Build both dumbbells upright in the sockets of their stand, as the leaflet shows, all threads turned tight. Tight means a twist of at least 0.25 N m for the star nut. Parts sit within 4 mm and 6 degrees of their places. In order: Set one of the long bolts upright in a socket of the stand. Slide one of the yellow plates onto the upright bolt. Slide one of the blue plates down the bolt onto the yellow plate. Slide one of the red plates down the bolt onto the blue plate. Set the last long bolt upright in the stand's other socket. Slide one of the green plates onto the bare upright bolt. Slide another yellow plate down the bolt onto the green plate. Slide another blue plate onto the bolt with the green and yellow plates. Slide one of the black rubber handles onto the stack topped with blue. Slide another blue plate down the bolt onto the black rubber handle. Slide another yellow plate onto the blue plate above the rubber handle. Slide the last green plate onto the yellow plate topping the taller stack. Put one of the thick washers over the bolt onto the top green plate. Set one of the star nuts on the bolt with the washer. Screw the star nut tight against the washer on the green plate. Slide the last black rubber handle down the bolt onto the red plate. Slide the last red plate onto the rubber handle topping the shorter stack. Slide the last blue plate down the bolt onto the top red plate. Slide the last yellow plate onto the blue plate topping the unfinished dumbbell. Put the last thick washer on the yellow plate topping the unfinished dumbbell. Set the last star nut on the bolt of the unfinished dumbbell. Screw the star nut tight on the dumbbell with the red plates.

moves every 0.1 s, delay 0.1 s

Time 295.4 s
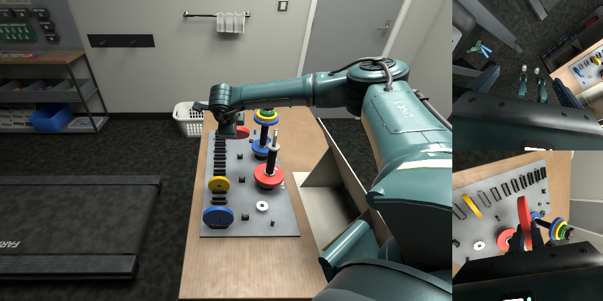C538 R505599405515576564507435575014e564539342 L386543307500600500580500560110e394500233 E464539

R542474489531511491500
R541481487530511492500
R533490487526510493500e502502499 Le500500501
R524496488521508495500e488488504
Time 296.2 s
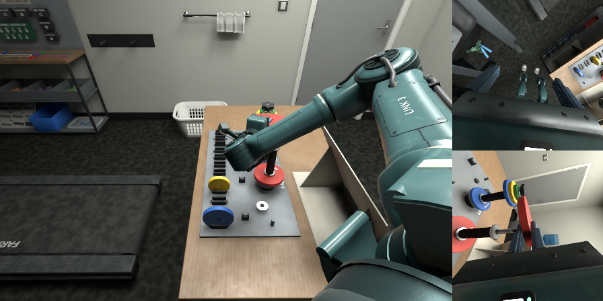C538 R532589397545514588505401513014e565535342 L386543307500600500580500560110e394500233 E464539

R506500495e488502503
R501497498504501499500
hold
hold
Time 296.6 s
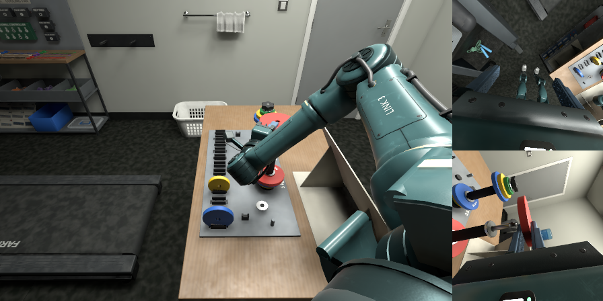C538 R535590394549502587503400500014e560535343 L386543307500600500580500560110e394500233 E464539

R500498500
R500500500
R500502500502500498500
R500503500
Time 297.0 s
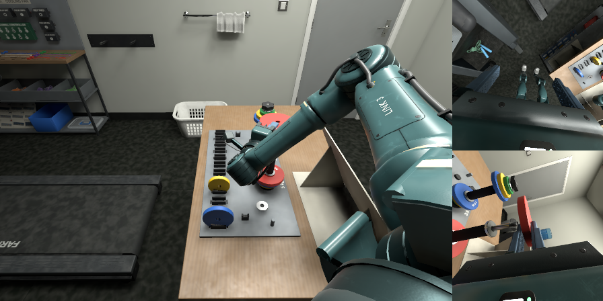C538 R535591395549502587503400500014e559535343 L386543307500600500580500560110e394500233 E464539

R500503500
R500503499502500499500
R500503499
R500503499
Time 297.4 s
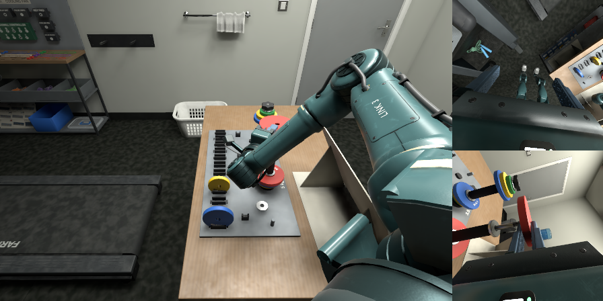C538 R535594395549501587502400500014e558537344 L386543307500600500580500560110e394500233 E464539

R500503500
R500503499
R500502499503500499500
hold
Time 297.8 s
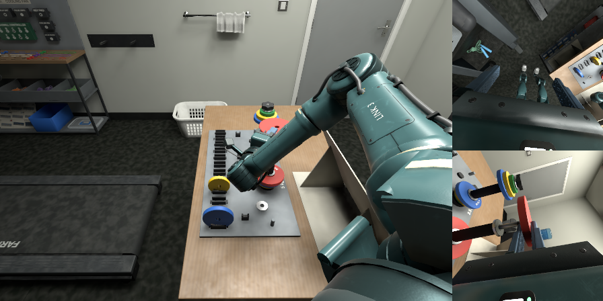C538 R535596395549501587502400500014e557539344 L386543307500600500580500560110e394500233 E464539

hold
hold
R500497499502501498500
R500498499
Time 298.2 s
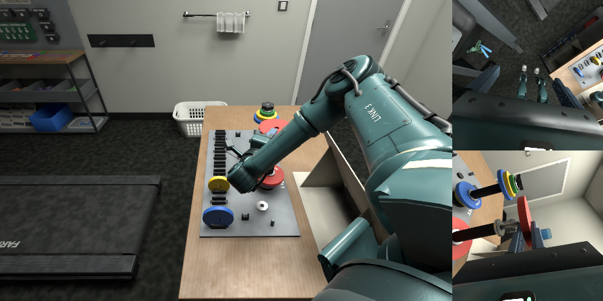C538 R535597395549500587502400499014e557539344 L386543307500600500580500560110e394500233 E464539

R499505500502500499500
R500513500
R500522500
R500527499
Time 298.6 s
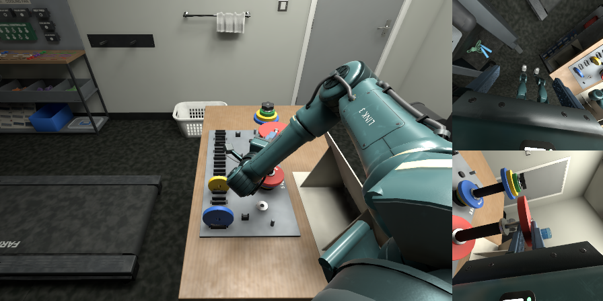C538 R535601395550499587502400498014e555542345 L386543307500600500580500560110e394500233 E464539

R500524499
R501516500
R500506500
hold
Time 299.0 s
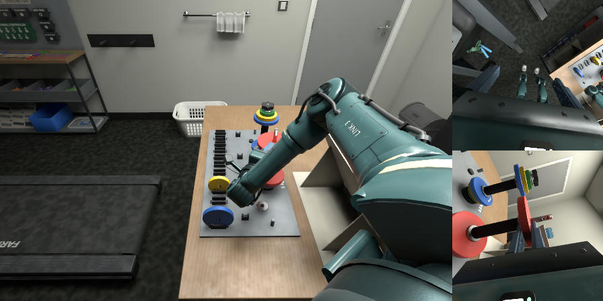C538 R535611395550499587502400498014e551549345 L386543307500600500580500560110e394500233 E464539

hold
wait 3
R501496499
hold
R501496499
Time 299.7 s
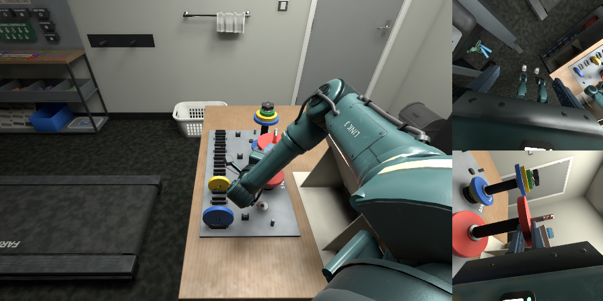C538 R535611395550499587502400498014e550549345 L386543307500600500580500560110e394500233 E464539

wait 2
R500498500500500500540
R500498500500500500540
R500500499501500499540
R500502499501500499540
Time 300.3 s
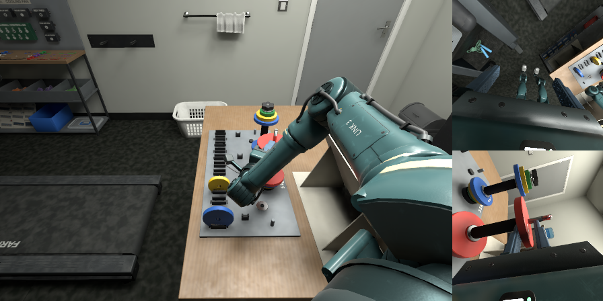C538 R535610395550500587502400498030e551549345 L386543307500600501580500560110e394500233 E464539

R500502500500500500540
R500501500500500500540
R500500499500500500540
R500500499500500500540
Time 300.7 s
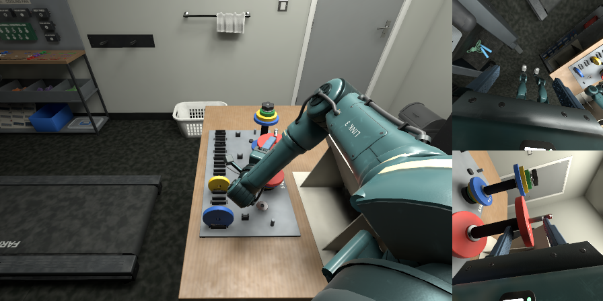C538 R535610395550499587502400498066e551549345 L386543307500600501580500560110e394500233 E464539

R500500500499500500535
hold
R500500500500500500500
hold
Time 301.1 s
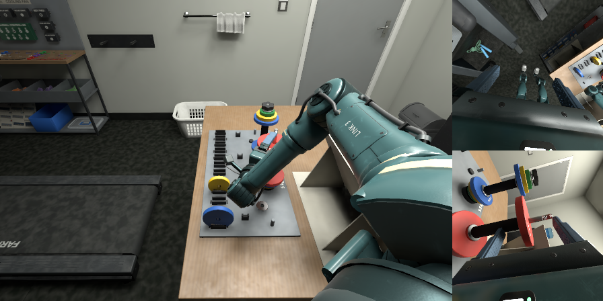C538 R535610395550499587502400498102e551549345 L386543307500600501580500560110e394500233 E464539

hold
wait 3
R498500496
R494500490
R490500483
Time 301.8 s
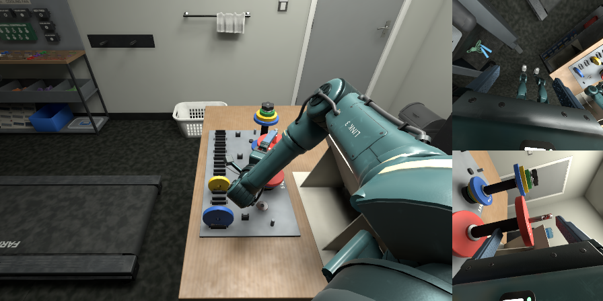C538 R535610394550499587502400498110e551549345 L386543307500600501580500560110e394500233 E464539

R488500479e487501501
R483504479497501504500
R477509484492502511500
R472515489487504518500
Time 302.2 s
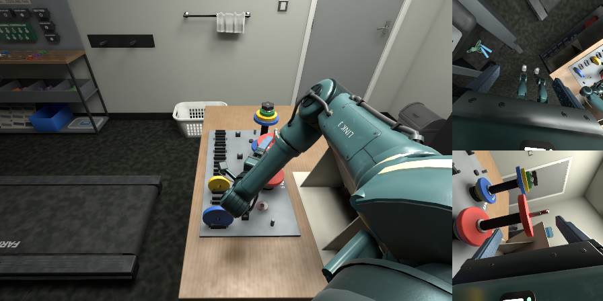C538 R530611387550501587504400499110e547550345 L386543307500600500580500560110e394500233 E464539

R470518494484505523500
R470519496483506526500
R472518496482506526500
R474517494481507525500
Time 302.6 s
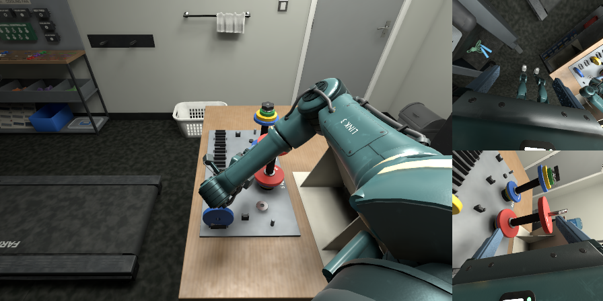C538 R518618383550535580534408519110e547549345 L386542307500600501580500560110e394500233 E464539

R476515492481509524500
R480512489481511523500
R485509486481513521500e512495499
R492505483480516518500e514497498
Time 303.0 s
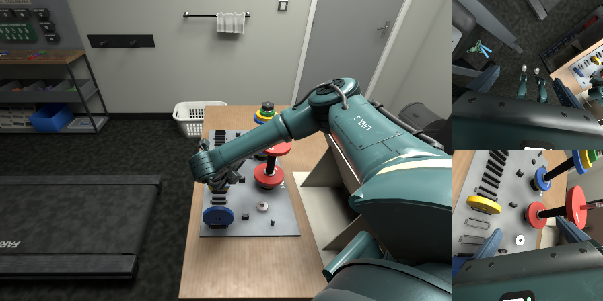C538 R508624380540570559566433535110e552549345 L386542307500600501580500560110e394500233 E464539

R499501480479519513500e513498498
R505500479477521509500e511501498
R505499481477522506500e505501499
R500502484476521506500e499504500
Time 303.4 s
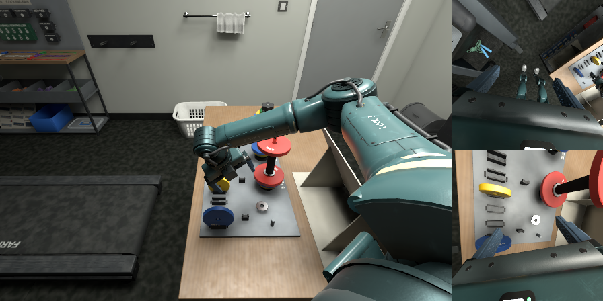C538 R506625372534591525586459531110e556548344 L386543307500600501580500560110e394500233 E464539

R491506487476520508500
R481509491477518511500
R473512495478517515500
R471513498481515516500
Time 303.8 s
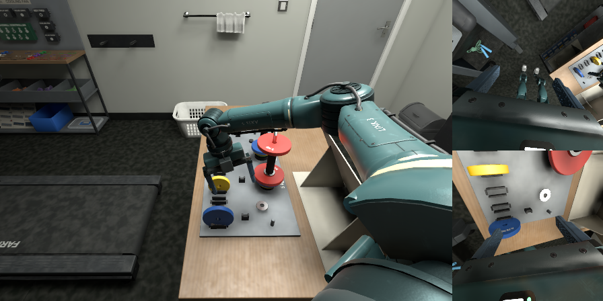C538 R503627366524596483596478515110e554551344 L386542307500600501580500560110e394500233 E464539

R474512501485512514500
R482508501491508509500
R491504500496503504500
hold
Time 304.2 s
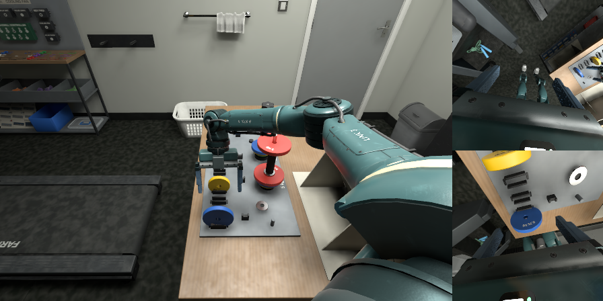C538 R493632366501591459600499500110e548558344 L386543307500600501580500560110e394500233 E464539

R500500500500500500500
hold
R501504498
R500511493
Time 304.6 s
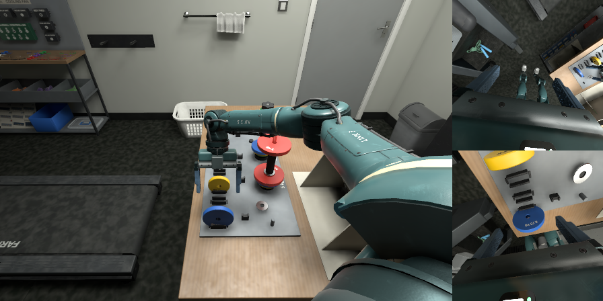C538 R492632366500591459600500500110e548558344 L386543307500600501580500560110e394500233 E464539

R500520488
R500527486499500500500
R500529485
R500528486
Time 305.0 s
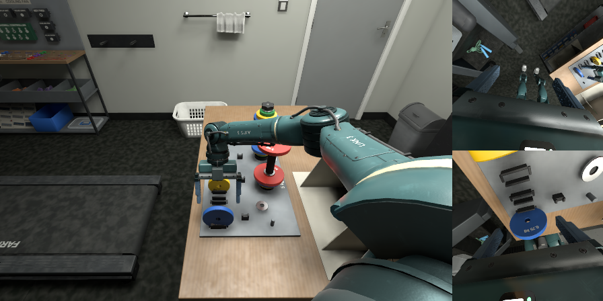C538 R492641361500591458600500500110e548561343 L386543307500600501580500560110e394500233 E464539

R500525488
R500522489
R500515493
R500507497
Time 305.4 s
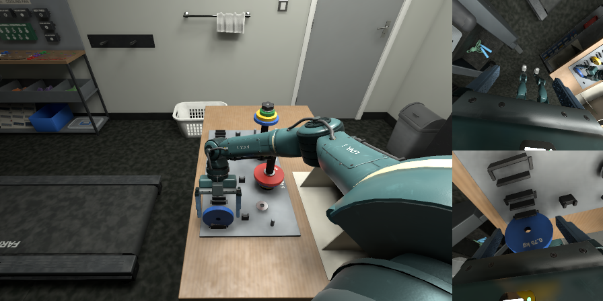C538 R492651356500591458600500500110e547566341 L386543307500600501580500560110e394500233 E464539

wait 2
R500500500
hold
R500501500
R499502500
hold
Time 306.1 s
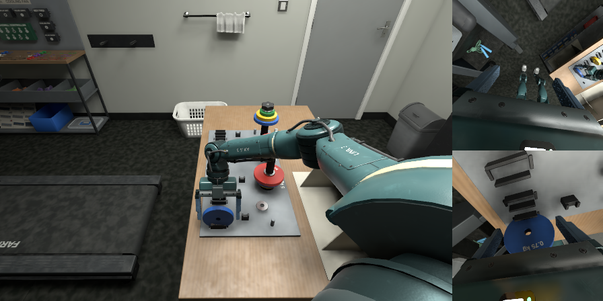C538 R492652356500591458600500499110e547567341 L386543307500600501580500560110e394500233 E464539

R500500500
hold
hold
R500500500500500501460
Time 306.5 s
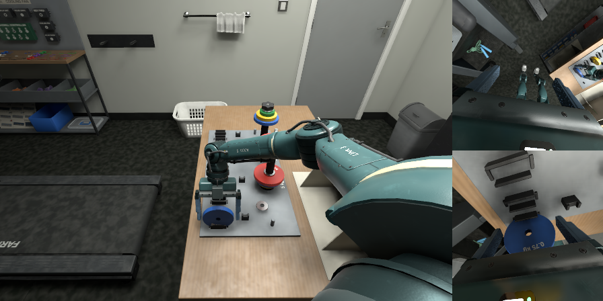C538 R492652356500591458600500499110e547568341 L386543307500600501580500560110e394500233 E464539

R500500500500500501460
R500500500500500500460
R500500500500500500460
R500500500500500500490
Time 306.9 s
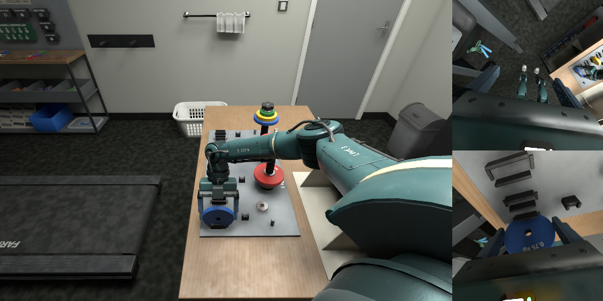C538 R492652356499591458600501499096e547568341 L386543307500600501580500560110e394500233 E464539

R500500500500500500490
R500500500500500500490
hold
R500495500
R500487500
R502473503503500500500
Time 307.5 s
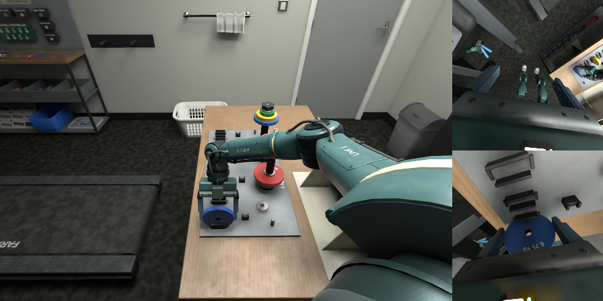C538 R492652356499591458600500499095e547567341 L386543307500600501580500560110e394500233 E464539

R506461508509499498500
R513451516516498497500
R517449521521498495500
R520449524525499494500
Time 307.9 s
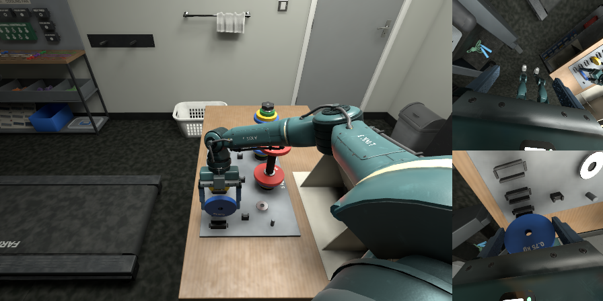C538 R495638359502595470600498501095e556558342 L386542307500600500580500560110e394500233 E464539

R519449525526500492500
R519448527526501491500e516473498
R519448529527503490500e512475498
R520449530527506490500e507478499
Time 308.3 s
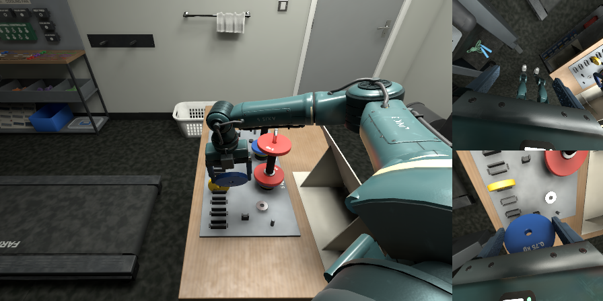C538 R503618370513599507599487498095e566546342 L386543307500600500580500560110e394500233 E464539

R521450530527509489500
R523453532528511490500
R526459532528513491500
R531467532528515493500
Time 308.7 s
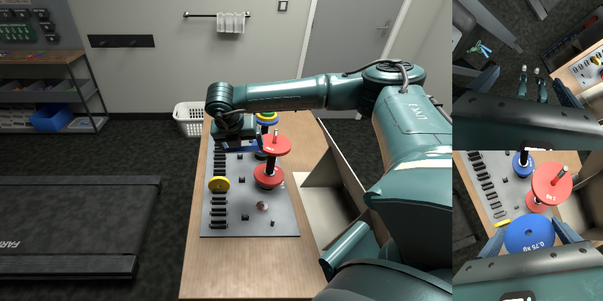C538 R512598382530586543595477479095e568539341 L386543307500600500580500560110e394500233 E464539

R536475531529515495500
R540485529529514497500
R543494525528512499500
R540500520524509501500
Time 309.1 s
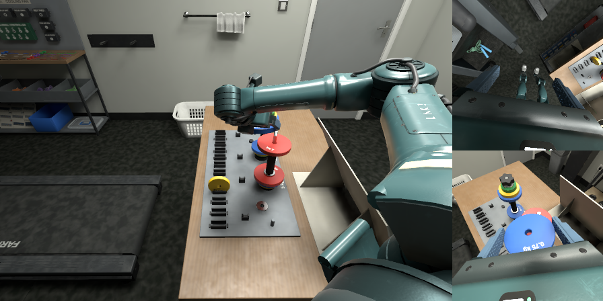C538 R527588396546561565586486452095e572539340 L386543307500600500580500560110e394500233 E464539

R530503514517505501500
R518502508510503501500e507501497
R507500503
hold
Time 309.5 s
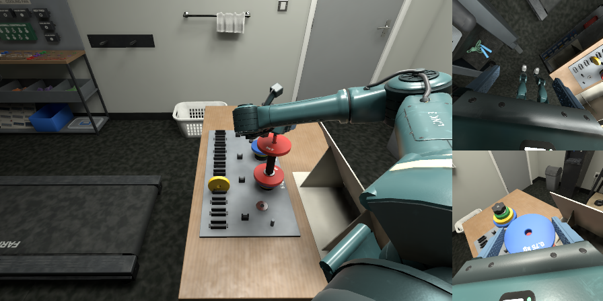C538 R540589402552543574581501442095e578542337 L386543307500600500580500560110e393500233 E464539

R500499499501500499500
hold
hold
hold
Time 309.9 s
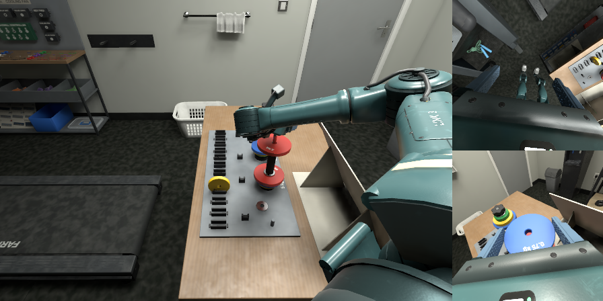C538 R540589402552542574581502441095e578542337 L386543307500600500580500560110e394500233 E464539

hold
hold
R499497499
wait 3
R500498499
R500500499
R500502499
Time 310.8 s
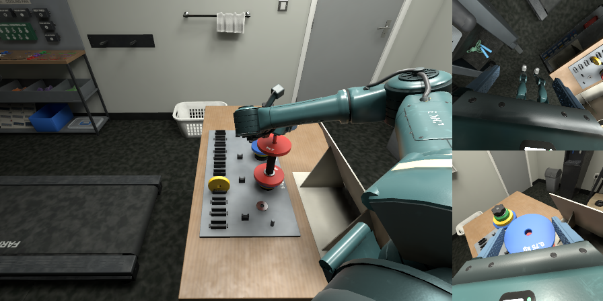C538 R540589402552542574581502441095e578541337 L386543307500600500580500560110e394500233 E464539

R500503500502500499500
R499503500
R499503500
R499503499
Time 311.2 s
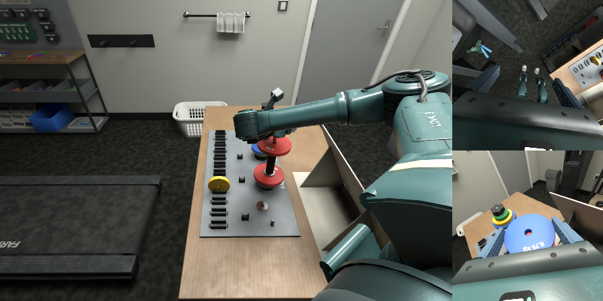C538 R540591403553541575581502441095e577542337 L386543307500600500580500560110e394500233 E464539

R500504499501500500500
R500504499
R499503499
R499503499
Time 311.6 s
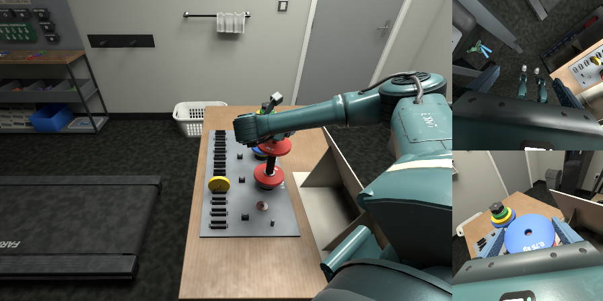C538 R540593403553540575581503441095e577543338 L386543307500600500580500560110e394500233 E464539

R500503499
R500504499
hold
hold
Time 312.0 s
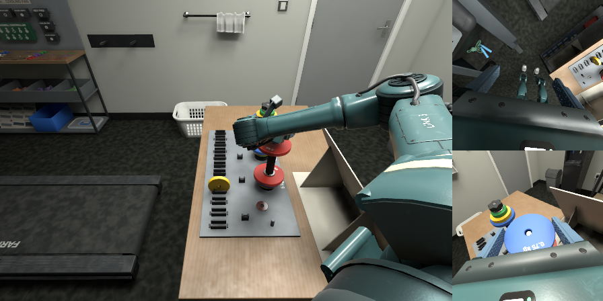C538 R540595403553540575581503441095e576544338 L386543307500600500580500560110e394500233 E464539

hold
R499503499
R499510499
R499517499
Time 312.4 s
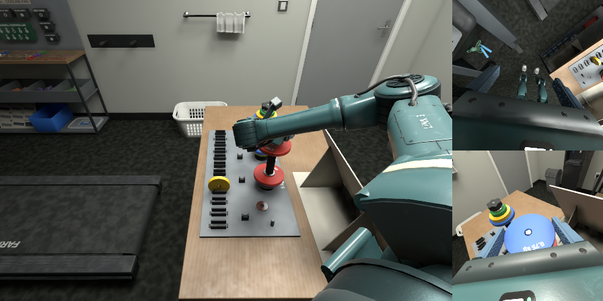C538 R540597403553540575581503441095e576544338 L386543307500600500580500560110e394500233 E464539

R499520499
R500518499
R500512499
R499505499
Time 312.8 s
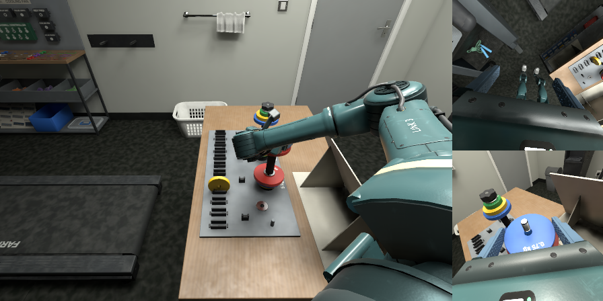C538 R540605403553540575581503441095e573547339 L386543307500600500580500560110e394500233 E464539

hold
hold
hold
R500499499500500500515
hold
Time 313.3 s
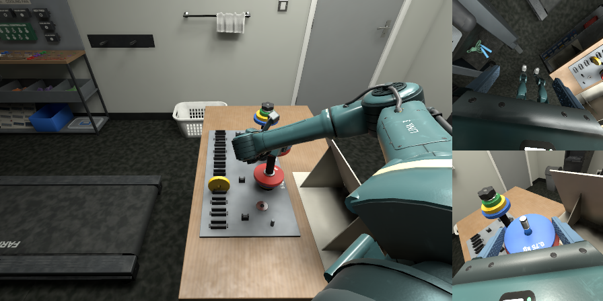C538 R540606403553540575581503441095e573548339 L386543307500600500580500560110e394500233 E464539

R500500499
hold
hold
hold
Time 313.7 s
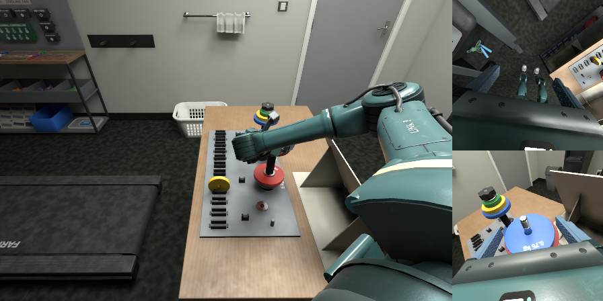C538 R540606403553540575581503441110e573548339 L386543307500600501580500560110e394500233 E464539

R498497497
R494492491
R488486484
R484482478500499500500e497492502
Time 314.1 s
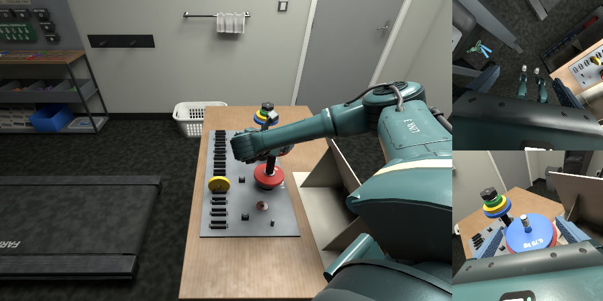C538 R538604400553540575581503441110e573548339 L386543307500600501580500560110e394500233 E464539

R480485475494496503500
R477494473484492508500
R475503475477488511500
R473508479474485513500
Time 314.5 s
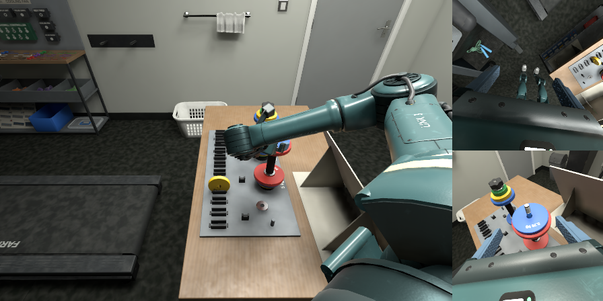C538 R530599390543554572585501448110e575544339 L386543307500600501580500560110e394500233 E464539

R470513486474483514500
R468516493475482515500
R467522499475483515500
R467527504475483515500
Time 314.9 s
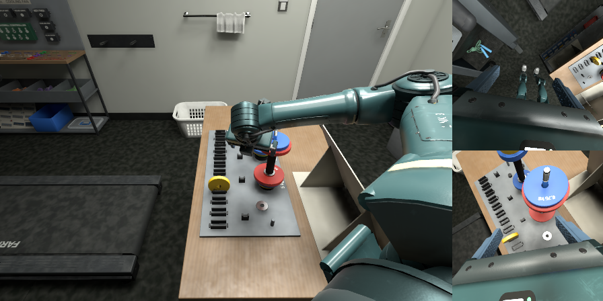C538 R517605385514583554595504470110e580542336 L386543307500600501580500560110e394500233 E464539

R467533509475483515500
R468539513475483514500
R471541515476484513500
R476541516478487511500
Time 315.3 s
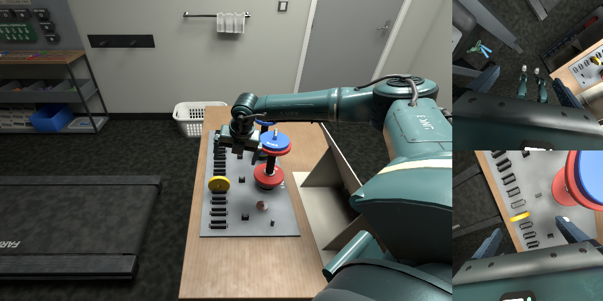C538 R503619388486597520598516491110e575545339 L386543307500600501580500560110e394500233 E464539

R482537514482490509500
R487531510487493506500
R492521506491495504500
R497510503
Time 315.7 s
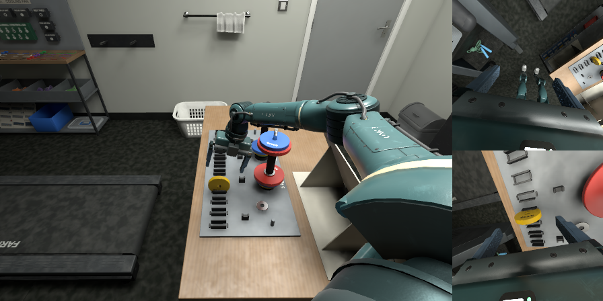C538 R496633393474596494596526499110e559555343 L386543307500600501580500560110e394500233 E464539

R500503501
hold
hold
hold
